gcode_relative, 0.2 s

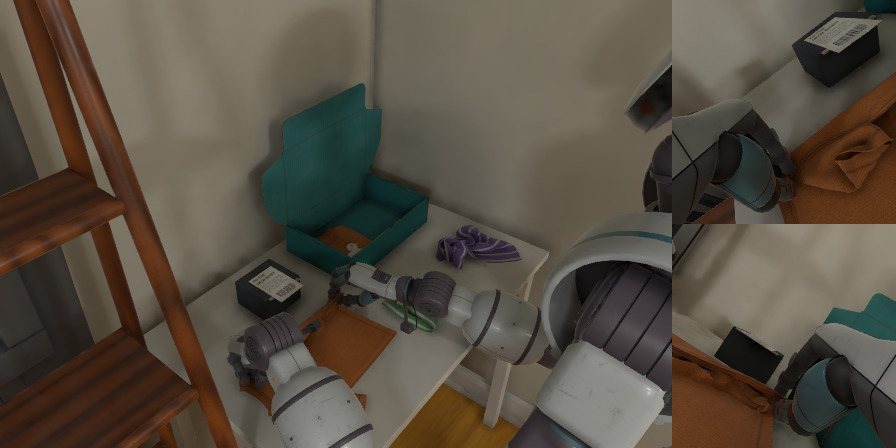R 701 11 36, 66 16 -74, 72 18 67, 3, tips 21 47 152, 30 70 154, 6 70 154. L 677 309 24, 0 -1 -100, -100 6 0, 6, tips 21 -44 153, 29 -71 154, 6 -71 154. Base. Camera 7 776 999, 55 -60 -58, -74 -67 -1

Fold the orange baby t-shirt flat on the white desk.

T1 G91 G1 X-0.8 Y-0.6 Z1.0 A0.0 B0.0 C0.0 S15.1
T1 M100 (thumb) 0.2 -4.1 0.6
T1 M100 (index) 0.2 4.4 -0.1
T1 M100 (middle) -0.1 3.5 0.7
T2 G91 G1 X0.0 Y0.0 Z1.4 A0.0 B0.0 C0.0 S7.5
T2 M100 (index) -0.4 -1.5 -0.6
T2 M100 (middle) 0.0 -1.0 -0.1
